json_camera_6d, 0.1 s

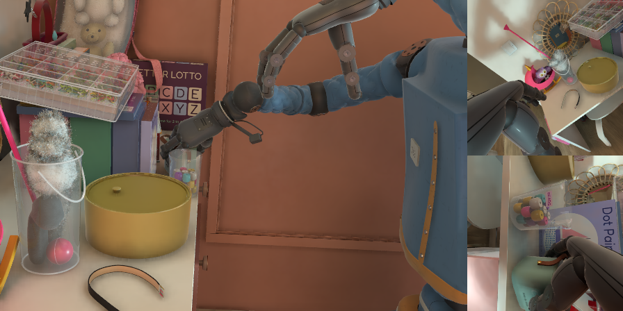R -124 2 1412, -42 53 73, -79 18 -58, 57, tips 16 9 124, 27 84 125, 6 81 124, -13 40 65. L 102 -91 775, -7 94 32, 100 6 6, 96, tips 17 13 122, 29 -106 123, 6 -107 125, -18 -107 121. Camera 515, 7 -94 -33
{"right": {"position": [-0.124, 0.002, 1.412], "rotation": [0.439, 0.828, -0.348, -0.794, 0.176, -0.582], "gripper": 0.057, "thumb": [0.016, 0.009, 0.124], "index": [0.027, 0.084, 0.125], "middle": [0.006, 0.081, 0.124], "ring": [-0.013, 0.040, 0.065]}, "left": {"position": [0.102, -0.091, 0.775], "rotation": [-0.036, -0.328, 0.944, 0.997, 0.055, 0.057], "gripper": 0.096, "thumb": [0.017, 0.013, 0.122], "index": [0.029, -0.106, 0.123], "middle": [0.006, -0.107, 0.125], "ring": [-0.018, -0.107, 0.121]}}

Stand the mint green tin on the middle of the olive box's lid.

{"right": {"position": [-0.124, 0.002, 1.412], "rotation": [0.439, 0.828, -0.348, -0.794, 0.176, -0.582], "gripper": 0.042, "thumb": [0.018, 0.031, 0.121], "index": [0.026, 0.071, 0.124], "middle": [0.006, 0.071, 0.122], "ring": [-0.013, 0.040, 0.062]}, "left": {"position": [0.102, -0.091, 0.775], "rotation": [-0.036, -0.328, 0.944, 0.997, 0.056, 0.057], "gripper": 0.096, "thumb": [0.017, 0.013, 0.122], "index": [0.029, -0.106, 0.123], "middle": [0.006, -0.107, 0.125], "ring": [-0.018, -0.107, 0.121]}}
